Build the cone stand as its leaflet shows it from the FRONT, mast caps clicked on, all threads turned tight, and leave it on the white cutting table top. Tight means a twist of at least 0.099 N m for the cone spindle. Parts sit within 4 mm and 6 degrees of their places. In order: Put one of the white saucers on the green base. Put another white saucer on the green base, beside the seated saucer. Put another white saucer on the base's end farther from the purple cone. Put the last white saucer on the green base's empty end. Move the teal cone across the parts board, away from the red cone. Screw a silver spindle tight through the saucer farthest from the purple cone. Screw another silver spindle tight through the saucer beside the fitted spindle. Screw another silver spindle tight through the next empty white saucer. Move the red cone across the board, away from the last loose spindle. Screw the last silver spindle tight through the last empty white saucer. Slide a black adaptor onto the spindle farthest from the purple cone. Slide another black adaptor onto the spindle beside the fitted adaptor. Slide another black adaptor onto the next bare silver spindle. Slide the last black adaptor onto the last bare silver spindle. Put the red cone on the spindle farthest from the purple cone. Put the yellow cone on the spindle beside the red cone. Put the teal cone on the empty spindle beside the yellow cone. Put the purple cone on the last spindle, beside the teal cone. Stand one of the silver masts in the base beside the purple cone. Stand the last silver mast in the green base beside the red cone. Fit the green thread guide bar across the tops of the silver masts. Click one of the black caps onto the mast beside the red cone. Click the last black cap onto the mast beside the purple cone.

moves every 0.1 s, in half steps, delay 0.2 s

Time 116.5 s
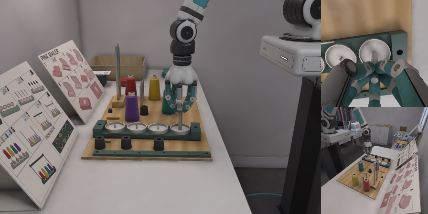C521 R516590487500600500526500404011t500488648i512496648m508511648r492511647l487496648e567440500

R502498502500604502500t500513492i483506489m488485489r509487490l518505489
R502498502500604502500t500519488i475509482m484479483r513480483l526508482
R502498502500604500500t500520488i475509481m484478482r514479482l526508481
R502496502500604500500t500519488
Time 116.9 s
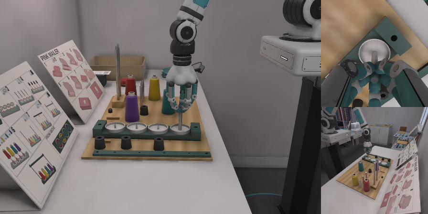C521 R516590487500600501461500408008t500489647i511496647m507510647r493510647l489496647e567440500

R502496502500606500500l525508482
R502496502500606502500
R502496502500604502500
R500496502500604500500
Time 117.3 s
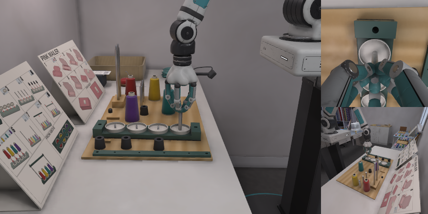C521 R516590487500600501404500472007t500489647i511496647m507509647r493510646l489497647e567440500

R500496502500604500500
R502496502500604502500
R502496502500604502500
R502496502500604500500
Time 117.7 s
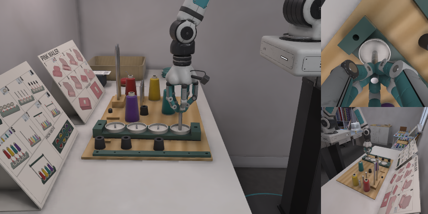C521 R516590487500600501408500538007t500489647i511496647m507509647r493510646l489497647e567440500

R502496502500606500500
R502496502500606502500
R502496502500604502500
R502496502500604500500
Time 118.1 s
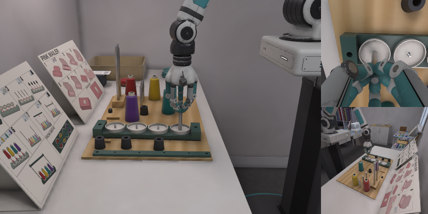C521 R516590486500600501462500592007t500489647i511496647m507509647r493510646l489497647e567440500

R502496502500602500500
R502496502500588500500i476510482l525506482
R502496502500574502500
R501496504500568502500i476512482m482480482r511478483l526503483
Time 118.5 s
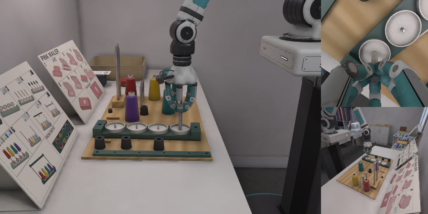C521 R516590486500600500536499593007t500489647i510495647m509508647r495511646l489498646e567440500

R501496504500566500500
R502496502500564500500i477514481m480482482r509477483l526500483
R502496502500560500500
R502496502500538500500i478516481m479483482r506476483l526497483
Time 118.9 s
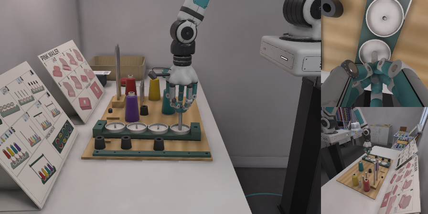C521 R516590486500600500580500560007t500489647i510494647m510507646r497511646l489500646e567440500

R502496502500514500500
Rm478484482r505475483l527496483
hold
R502496502500502500500t501514492i481509487m485486488r507482488l520501488
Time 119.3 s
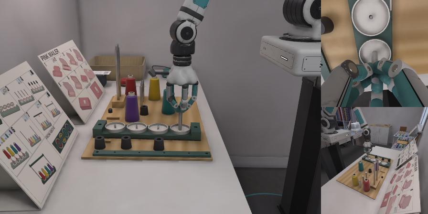C521 R516590486500600500589500546007t500489647i510494647m510507646r497511646l489499646e567440500

Rt500505497i494505496m494496496r501493496l507499496
Rt500499500i500501500m500501500r499500500l499500500
R502496502500502500500i501500500r499500500
Rm500501500r499500500l500499500
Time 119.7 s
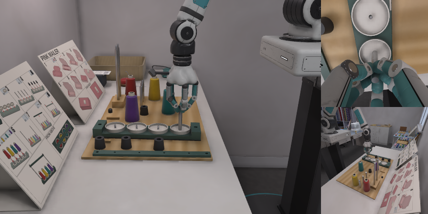C521 R516590486500600500589500545010t500488647i511493647m511507647r497513646l488500647e567440500

R502498502500502500500t500500499i501500499r499500499l500499499
R502498502500502500500t500498499i502500499m501502499r498502499l498498499
R502496502t500493499i506499499m502507499r494505499l494496499
R502490502i506500500m502508500r493504501l493494500
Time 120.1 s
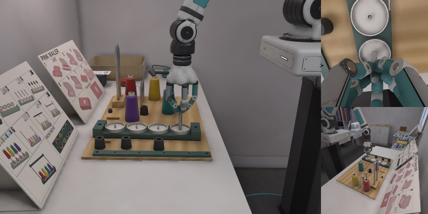C521 R516590487500600500590500544013t500486647i513493647m512508647r495514646l486499647e567440500

R501466506500494500500m500506500r495502501l495496500
R498444514500486500500l498498501
R487444532498470500500i501501500m499501500r499499500
R477456553498454500500
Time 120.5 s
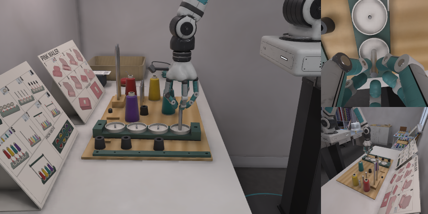C521 R515582488500600500586500551024t500480646i518493647m512516646r489517646l480494647e572437501

R466476573500438500500l501500500
R460492585502426500500
R457502590500420500500
R456504592500420500500
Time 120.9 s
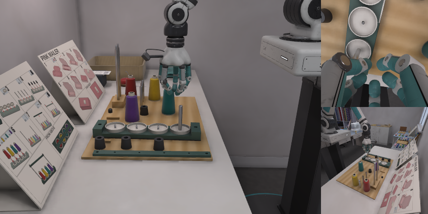C521 R508578502500600500559500581024t500480646i519494647m512516646r488516646l481494647e572436508

R458506592500418500500
R458506592502418502500
R456504592502418502500
R456504594502416500500
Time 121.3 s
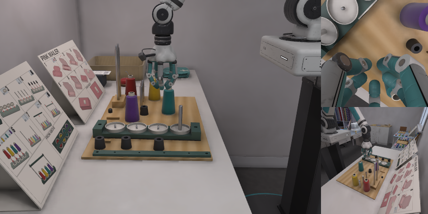C521 R498579522500600500502500600024t500480646i519494647m512516646r488516646l481494647e566440517

R454506596500414500500
R454506596500414500500
R456508594500416500500
R456512592502418502500
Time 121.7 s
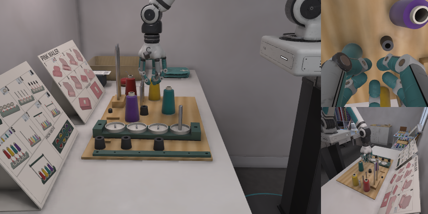C521 R488581542501600499443501582024t500480646i519494647m512516646r488516646l481494647e560447527

R460518585502426502500
R471524566502442500500
R481524543500460500500
R491514521500478502500
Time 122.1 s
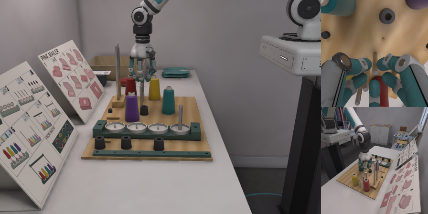C521 R479585560501600500409501541024t500480646i519494647m512516646r488516646l481494647e554457535

hold
hold
hold
hold
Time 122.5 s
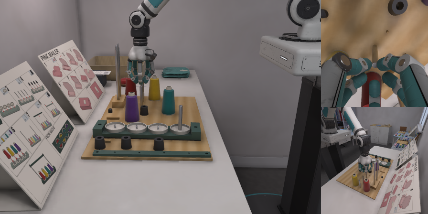C521 R478587562500600500405500532024t500480646i519494647m512516646r488516646l481494647e552459537

R502498498
hold
R502498498
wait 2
R502506498
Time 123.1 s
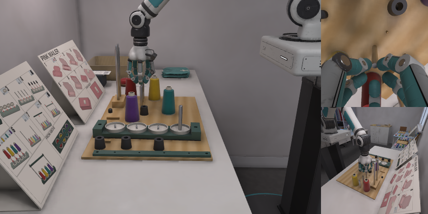C521 R478587562500600500405500532024t500480646i519494647m512516646r488516646l481494647e552459537

R502516498
R502524498
R500528500
R500526500
R502518500
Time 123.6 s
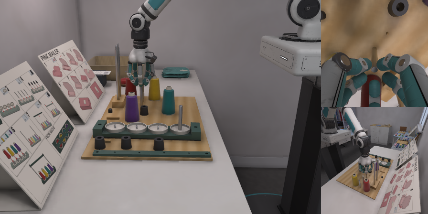C521 R478591562500600500405500532024t500480646i519494647m512516646r488516646l481494647e550462537

R504510501
R502502500
hold
hold
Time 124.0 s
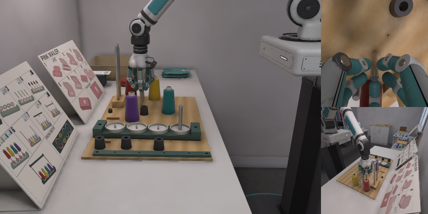C521 R478595562500600500405500532024t500480646i519494647m512516646r488516646l481494647e550463538

Rt500501500i499501500m499499500r500499500l502500500
Rt500504500i496502500m497497500r502497500l505501500
Ri495502500r502497500
Rt500504500i495501500m497496500r503497500l505502499
Rt500504501i495501500m497496500r503496500l505502500
Rt500504500i495501500m497496500l505502500
